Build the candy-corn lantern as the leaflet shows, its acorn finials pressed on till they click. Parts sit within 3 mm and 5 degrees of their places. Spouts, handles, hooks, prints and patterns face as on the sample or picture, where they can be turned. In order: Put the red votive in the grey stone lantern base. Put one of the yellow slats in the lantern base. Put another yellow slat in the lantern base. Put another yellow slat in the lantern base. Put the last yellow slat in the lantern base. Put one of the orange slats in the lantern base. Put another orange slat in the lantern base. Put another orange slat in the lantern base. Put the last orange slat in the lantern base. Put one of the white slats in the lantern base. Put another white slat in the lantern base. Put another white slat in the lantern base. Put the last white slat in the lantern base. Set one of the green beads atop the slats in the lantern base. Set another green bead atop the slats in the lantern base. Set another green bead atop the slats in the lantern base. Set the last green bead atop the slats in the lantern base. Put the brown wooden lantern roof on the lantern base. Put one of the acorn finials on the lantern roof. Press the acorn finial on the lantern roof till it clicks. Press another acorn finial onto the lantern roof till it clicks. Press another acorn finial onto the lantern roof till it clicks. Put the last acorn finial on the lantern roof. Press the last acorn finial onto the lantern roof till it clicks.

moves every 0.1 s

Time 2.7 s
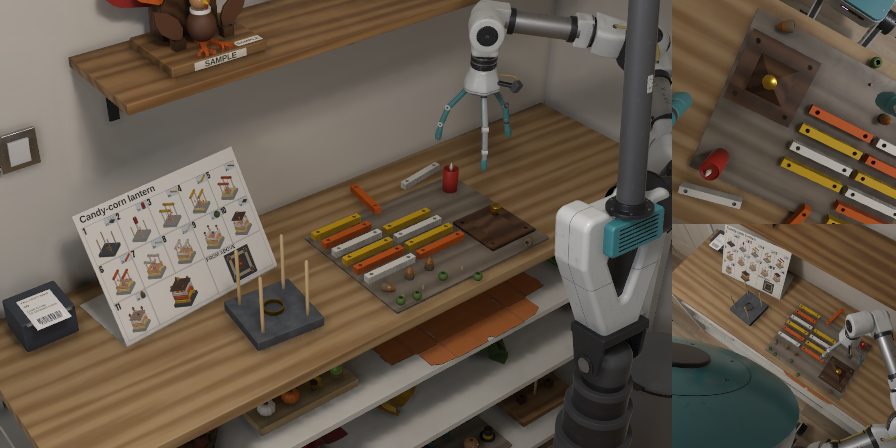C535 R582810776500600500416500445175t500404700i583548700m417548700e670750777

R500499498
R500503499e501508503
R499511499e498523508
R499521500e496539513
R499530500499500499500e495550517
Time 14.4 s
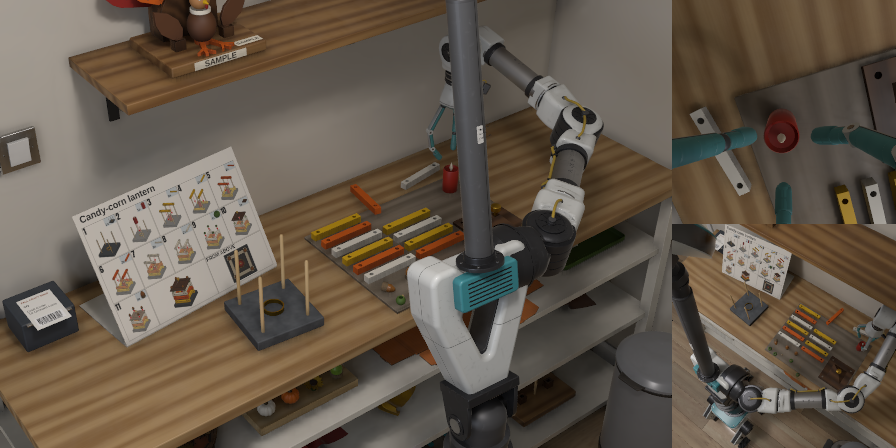C535 R573841818500600500483500402056t500466700i529517700m470517700e634791756

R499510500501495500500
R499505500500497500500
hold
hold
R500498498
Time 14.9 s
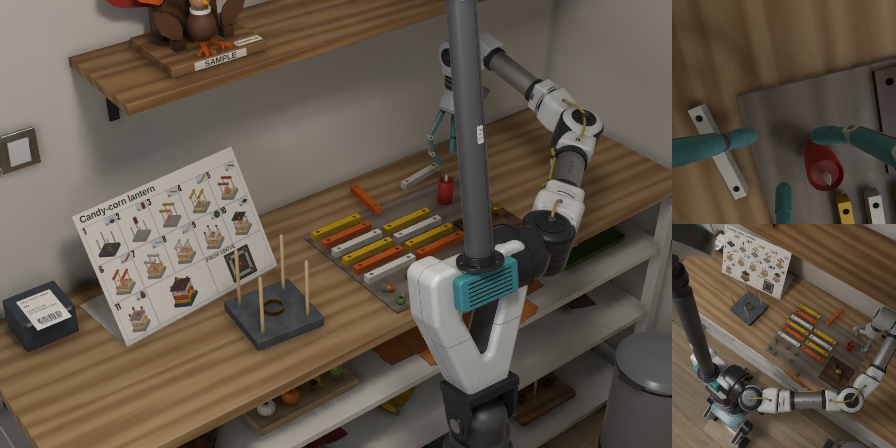C535 R573844819500600500489500401056t500466700i529517700m470517700e634792756

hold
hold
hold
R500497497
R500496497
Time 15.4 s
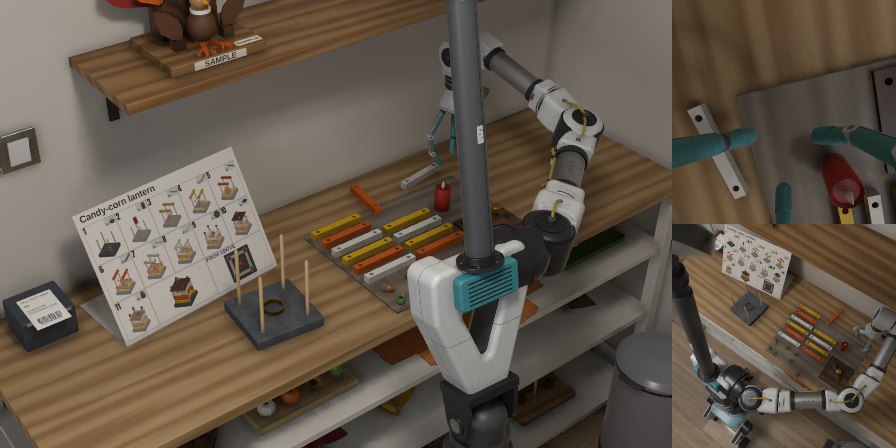C535 R573844818500600500489500401056t500466700i529517700m470517700e635792756

hold
hold
hold
R499497497
R498492492
R495487484
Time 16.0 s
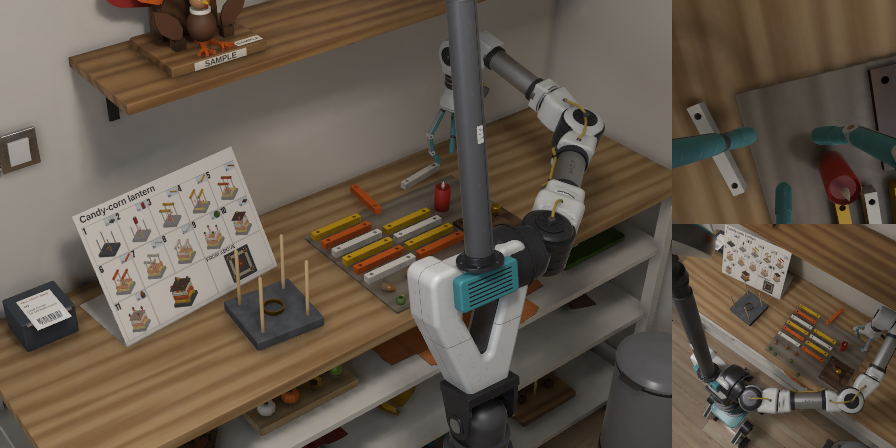C535 R573843818500600500489500401056t500466700i529517700m470517700e635792756

R490487469e509496496
R486491455
R484498449
R485502451
R488507463
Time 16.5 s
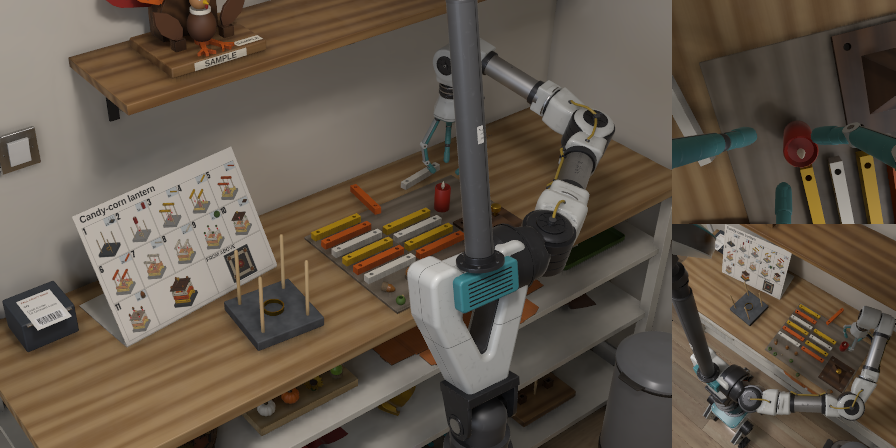C535 R567841801500600501489501401056t500466700i529517700m470517700e640791754

R492511475
R496509487
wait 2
R500499498
R500499498
hold
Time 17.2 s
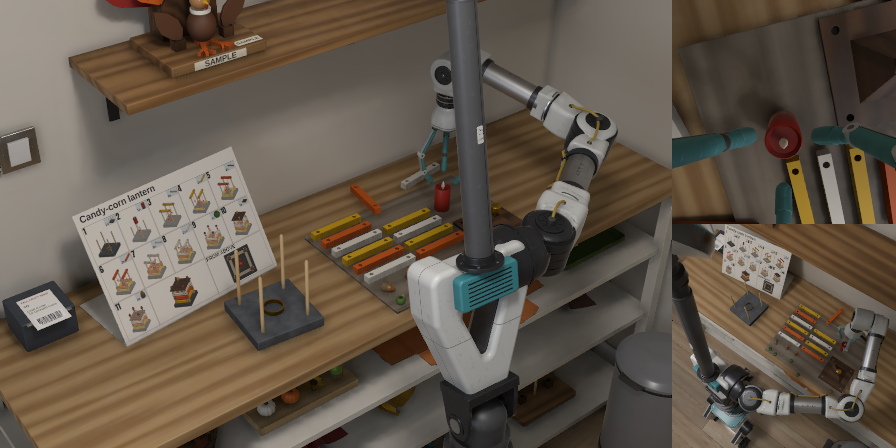C535 R566844796500600500488500401056t500466700i529517700m470517700e642793754

R500503498
R500509499
R500516499
R500520499
R500520499
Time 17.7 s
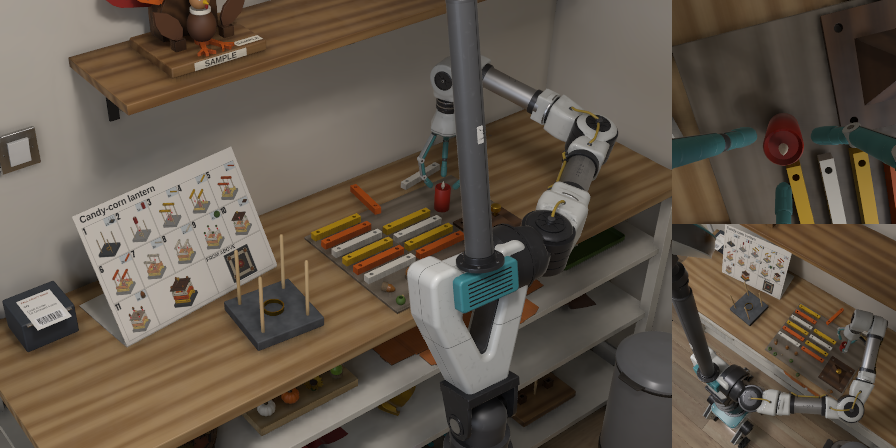C535 R566848796500600500489500401056t500466700i529517700m470517700e642794754

R501519499
R500514499
hold
hold
hold
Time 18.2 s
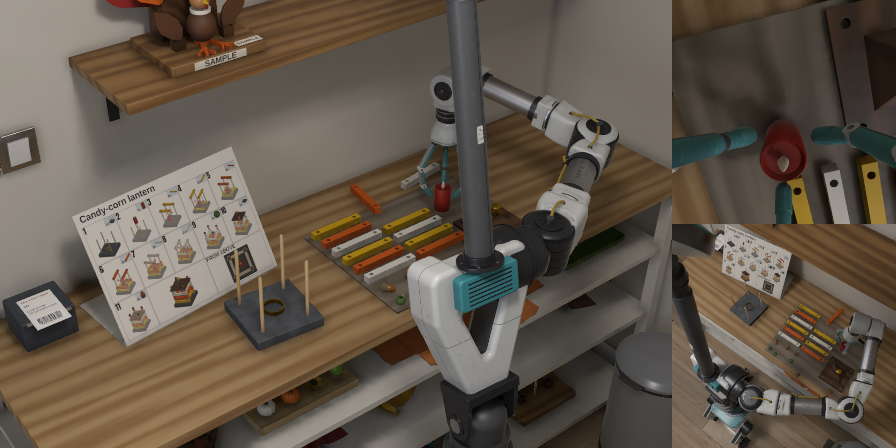C535 R566854796500600500489500401056t500466700i529517700m470517700e643796753

Rt500506500i495497500m505497500
Rt500511500i490494500m510495500
Rt500512500i490494500m511494500
Rt500504499i495497499m505497499
Rt500512496i485491495m515491495
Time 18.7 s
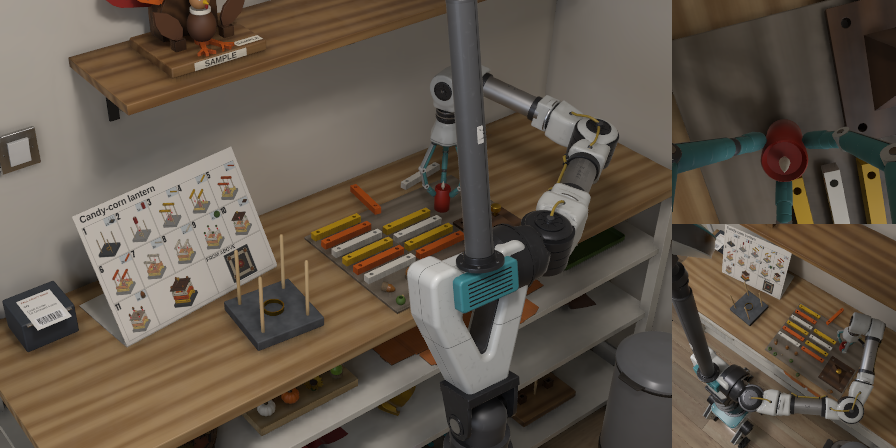C535 R566855796500600500489500401037t500475699i522512700m478512700e643796753

Rt500522492i472484488m528484488
Rt500527490i466481485m534481485
hold
Rt500524492i467480485
Ri467479485
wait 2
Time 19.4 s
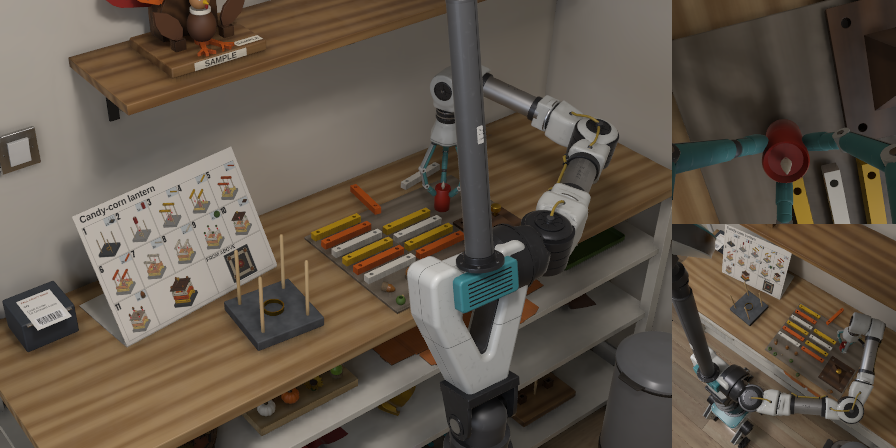C535 R566855796500600500489500401033t500478698i520512699m480512699e643796753

R499486497
R496474493
R487463481
R478460466500499499500e490485503
R468466451e485485505
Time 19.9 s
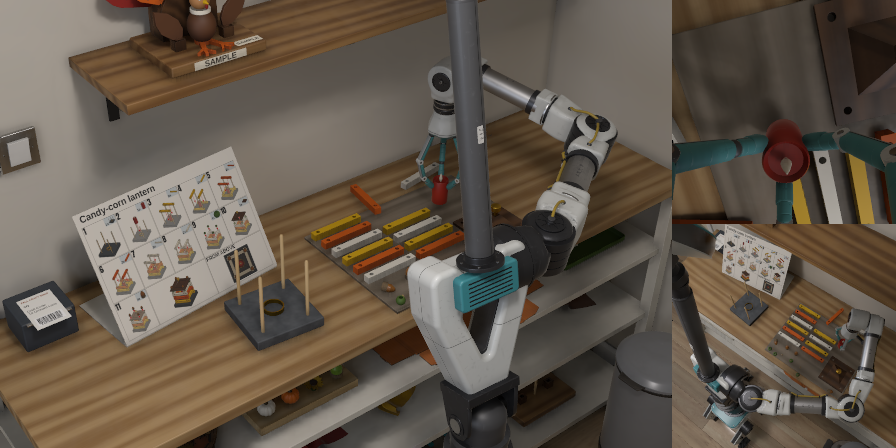C535 R563845792500600500489500401033t500478698i520512699m480512699e641793754

R460473441500498499500
R456480436
R454483434500498500500
R452485433
R451486434500498500500e460487509
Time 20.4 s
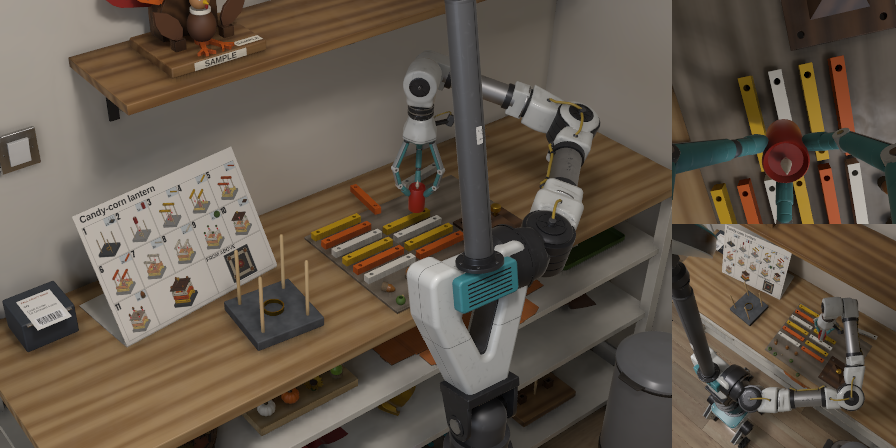C535 R546837767500600501491501400033t500478698i520512699m480512699e630788757

R449486435
R448485436499498500500
R447485438m534482485
R446486439499498501500
R445486440
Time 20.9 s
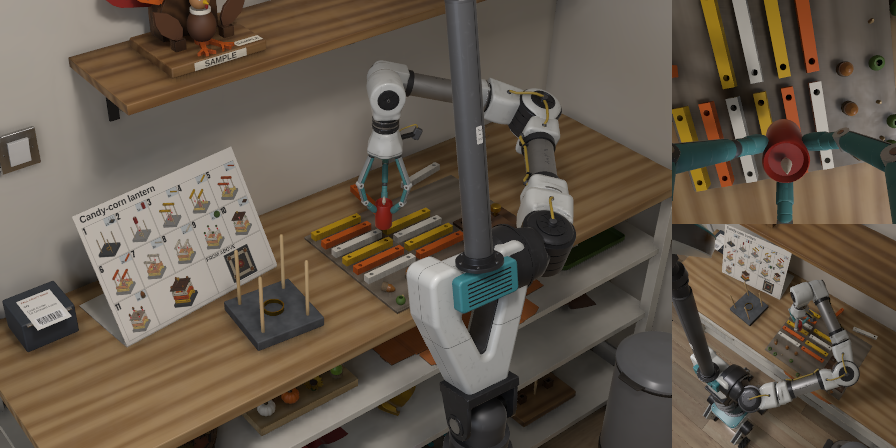C535 R524831742500600501493501400033t500478698i521512699m480513699e608781760

R444486440e436483494
R443485441500499500500e434481489
R442486442500498500500e433481484
R441486444
R440486445500498500500
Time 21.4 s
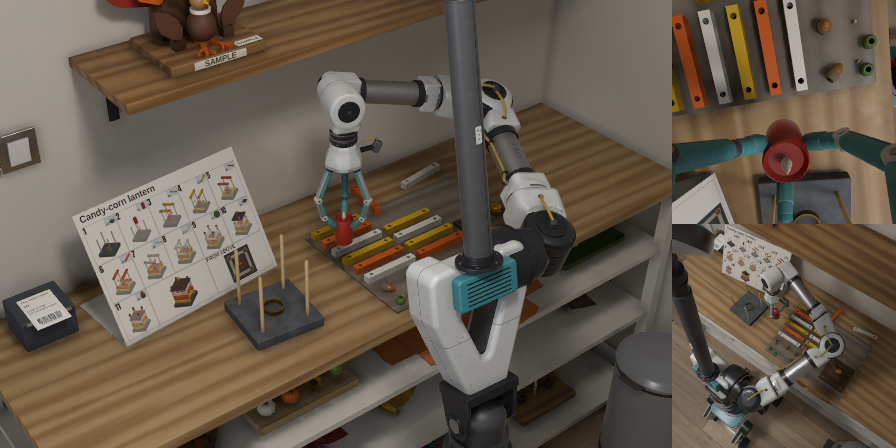C535 R501826719500600501495501400033t500478698i521512699m480513699e579773755

R439486446t500523493i465480484
R438487447500498501500
R437488449
R439493451
R447505458500499501500
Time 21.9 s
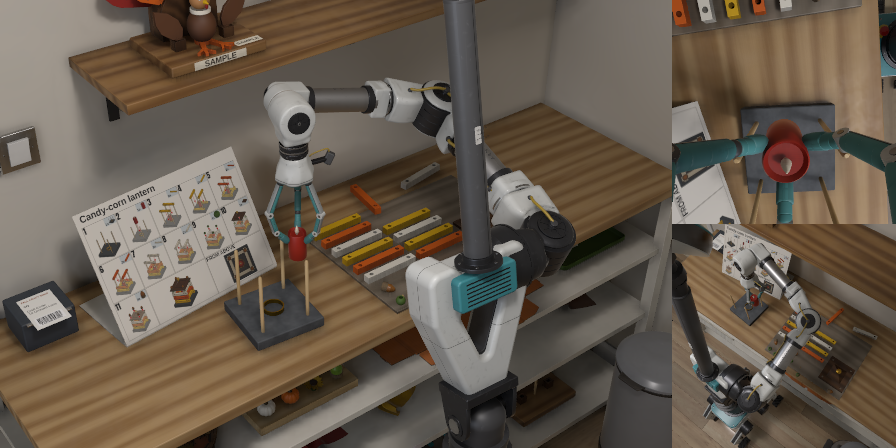C535 R479821700501600500497500400033t500478698i520512699m480512699e552767740

R458519467
R473534479500499501500
R486543489
R495542495
R499535497
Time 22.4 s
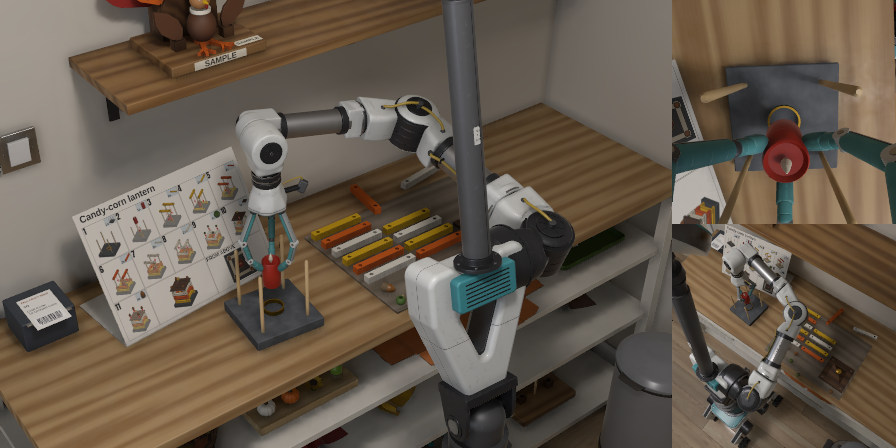C535 R465834690500600500499500400033t500478698i520512699m480512699e541773734

R500521498
hold
hold
hold
hold
hold
